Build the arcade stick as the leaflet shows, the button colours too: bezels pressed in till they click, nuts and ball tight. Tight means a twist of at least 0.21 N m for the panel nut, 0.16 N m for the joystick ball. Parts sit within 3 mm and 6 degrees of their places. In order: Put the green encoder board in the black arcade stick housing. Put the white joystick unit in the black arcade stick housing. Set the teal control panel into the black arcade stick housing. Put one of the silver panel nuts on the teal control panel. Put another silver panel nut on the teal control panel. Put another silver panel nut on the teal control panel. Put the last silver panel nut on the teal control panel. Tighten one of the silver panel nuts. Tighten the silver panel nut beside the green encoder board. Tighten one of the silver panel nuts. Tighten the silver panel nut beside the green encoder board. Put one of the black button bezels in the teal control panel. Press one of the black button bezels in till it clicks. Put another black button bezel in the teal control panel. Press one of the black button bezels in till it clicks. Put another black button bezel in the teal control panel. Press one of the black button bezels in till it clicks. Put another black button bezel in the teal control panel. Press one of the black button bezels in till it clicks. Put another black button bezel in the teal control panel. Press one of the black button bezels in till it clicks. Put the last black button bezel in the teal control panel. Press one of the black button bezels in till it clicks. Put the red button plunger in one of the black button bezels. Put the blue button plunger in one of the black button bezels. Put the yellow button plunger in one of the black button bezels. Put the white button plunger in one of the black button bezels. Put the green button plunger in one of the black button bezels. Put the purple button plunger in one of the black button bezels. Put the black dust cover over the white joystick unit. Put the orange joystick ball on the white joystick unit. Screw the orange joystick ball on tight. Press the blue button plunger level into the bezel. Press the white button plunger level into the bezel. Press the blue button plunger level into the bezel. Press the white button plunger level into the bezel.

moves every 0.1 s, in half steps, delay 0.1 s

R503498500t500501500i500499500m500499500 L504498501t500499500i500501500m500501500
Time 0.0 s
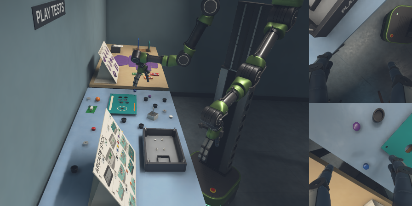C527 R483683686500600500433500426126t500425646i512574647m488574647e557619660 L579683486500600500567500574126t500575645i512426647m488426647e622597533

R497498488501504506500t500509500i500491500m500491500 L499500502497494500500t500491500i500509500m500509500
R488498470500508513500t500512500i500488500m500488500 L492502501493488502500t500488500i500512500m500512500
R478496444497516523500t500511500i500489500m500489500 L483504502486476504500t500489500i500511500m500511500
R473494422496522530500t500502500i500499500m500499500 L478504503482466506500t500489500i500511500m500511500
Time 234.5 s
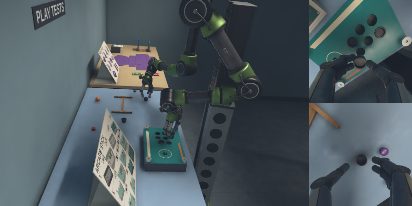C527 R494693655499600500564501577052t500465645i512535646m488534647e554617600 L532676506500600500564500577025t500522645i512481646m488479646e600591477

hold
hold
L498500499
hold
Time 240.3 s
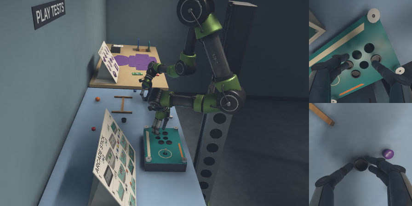C527 R494700655501600500564500577032t500475645i512525646m488524647e552617601 L513680520500600500553500585052t500535645i512466647m488466646e579604469

Rt500505500i500496500m500495500 L374476543500482500500
Rt500505500i500496500m500495500 L377476542500482500500
Rt500501500i500501500m500499500 L378476544500482500500
Rt500505498i500497499m500496498 L378478544500480500500
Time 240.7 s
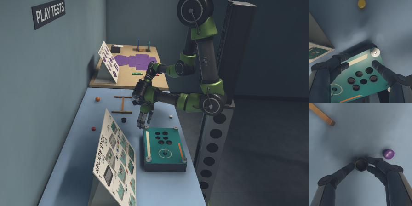C527 R494700655501600500564500577027t500478646i512522647m488522647e552617601 L495677527500600500545500589052t500535645i512466647m488466646e567610476

Rt500510496i500493498m500492497 L378478544500480500500
Rt500513495i500490497m500489496 L380478542502480501500
Ri500490497 L386478540500480503500
Ri500490497 L405480532500480503500
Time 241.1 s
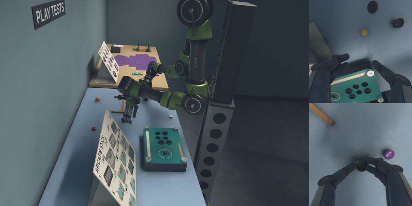C527 R494700655501600500564500577024t500480645i512522646m488521646e552617601 L472673535501600500533500594052t500535645i512466647m488466646e546616485

L430484524499482502500
L459490513500488500500
hold
L496498502502498501500
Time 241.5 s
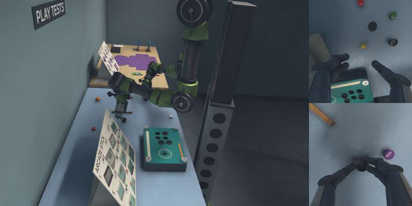C527 R494700655501600500564500577024t500480645i512522646m488521646e552617601 L463671538500600500526500597052t500535645i512466647m488466646e539617488

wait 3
L501498498
hold
L502498497
R500498497 L502498497
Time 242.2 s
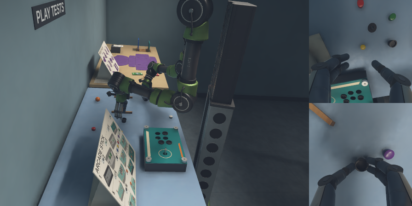C527 R494700655501600500564500577024t500480645i512522646m488521646e552617601 L463671538500600500525500597052t500535645i512466647m488466646e538617489

hold
hold
hold
R501484498
R499470494
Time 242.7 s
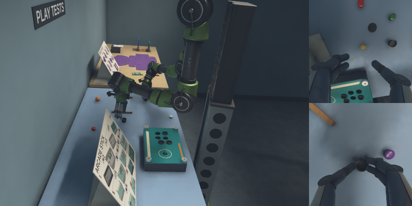C527 R494699655501600500564500577024t500480645i512522646m488521646e552617601 L463671538500600500525500597052t500535645i512466647m488466646e539617489

R492466468500496500500
R484472436500492500500
R476478402500488500500
R474480379500486500500
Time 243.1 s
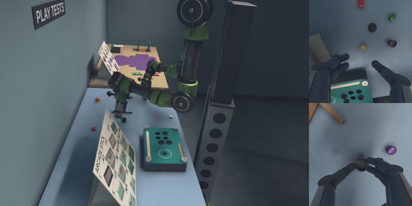C527 R492695649501600500562500579024t500480645i512522646m488521646e554617598 L463671538500600500525500597052t500535645i512466647m488466646e539617489

R475478368500486500500
R480478364499486502500
R484478362499488502500
R490478362499488502500
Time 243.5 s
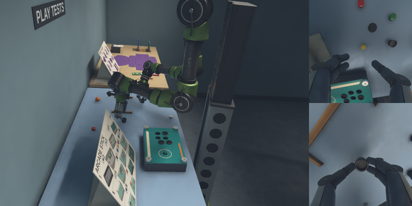C527 R488692628501600501556499583024t500480645i512522646m488521646e563616592 L463671538500600500525500597052t500535645i512466647m488466646e539617489

R496478361499486502500
R501478360499486502500
R507478363499486502500
R513478362499488502500
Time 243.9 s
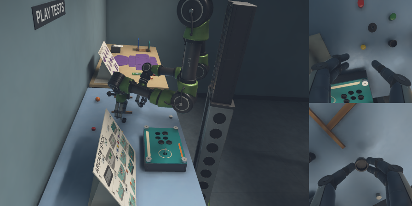C527 R487688603501600501548498588024t500480645i512522646m488521646e576614592 L463671538500600500525500597052t500535645i512466647m488466646e538617489

R517478363496488502500
R524478363496486502500
R532478364497486500500
R536478365497486500500
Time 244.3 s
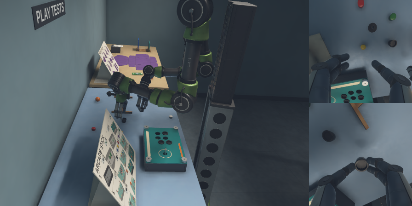C527 R490684581501600501542499591024t500480645i512522646m488521646e582613600 L463671538500600500525500597052t500535645i512466647m488466646e538617489

R542478367497486500500
R548478369497486500500
R554478372497488500500
R558478372497488500500
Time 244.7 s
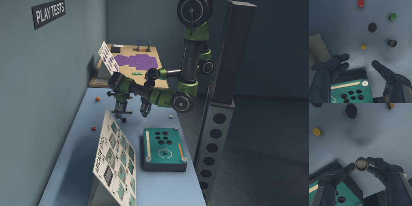C527 R497681559501600501534499594024t500480645i512522646m488521646e581612611 L463671538500600500525500597052t500535645i512466647m488466646e538617489

R563478373497488500500
R567480377497486500500
R568480386498486499500
R565482399498486499500
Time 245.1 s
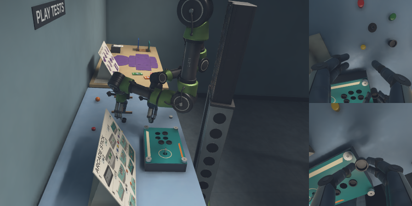C527 R507678540500600501527499596024t500480645i512522646m488521646e573613617 L463671538500600500525500597052t500535645i512466647m488466646e538617489

R555486418498486499500
R544490438498486499500
R531492458498488499500
R522494472498488499500
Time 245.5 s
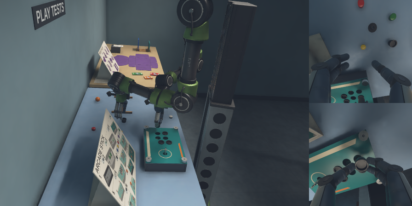C527 R515676528501600500520499598024t500480645i512522646m488521646e566614617 L463671538500600500525500597052t500535645i512466647m488466646e538617489

R512496484
hold
hold
hold
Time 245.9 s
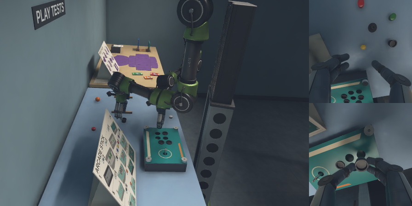C527 R517675526501600500516500599024t500480645i512522646m488521646e565615616 L463671538500600500525500597052t500535645i512466647m488466646e538617489

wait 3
R496520502t500510497i500489497
R492538501
R490548503
R493544499
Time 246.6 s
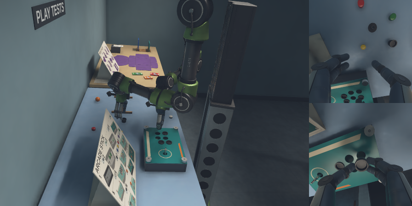C527 R516679526501600500517500599024t500480645i512521646m488521646e565615615 L463671538500600500525500597052t500535645i512466647m488466646e538617489

R497534500
R500524500
R503518500
R503514500
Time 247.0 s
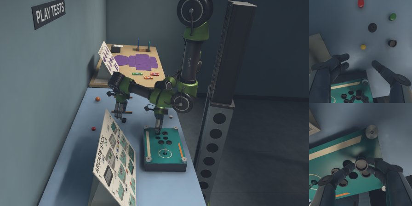C527 R515685526501600500516500599024t500480645i512521646m488521646e565615614 L463671538500600500525500597052t500535645i512466647m488466646e538617489

hold
hold
hold
R500506500t500508498i500492498m500492498
